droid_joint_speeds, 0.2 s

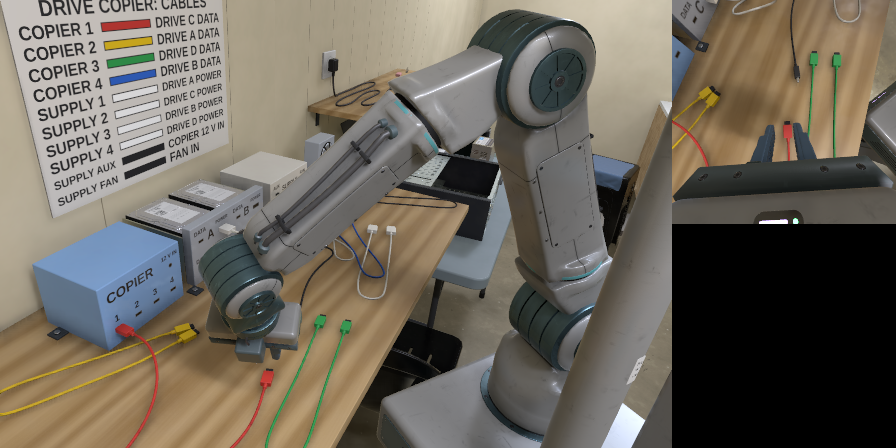R joints -82 20 -5 113 -29 60 127, 246 379 64, 40 -25 -88, -54 -84 0, 26. Torso joints 579. Base. Camera -248 565 548, 76 -45 -47, -48 -88 6

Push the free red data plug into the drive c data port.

[-0.01, 0.01, 0.00, 0.03, 0.01, 0.01, 0.07, 0.77, 0.000, 0.000, 0.000, 0.00]
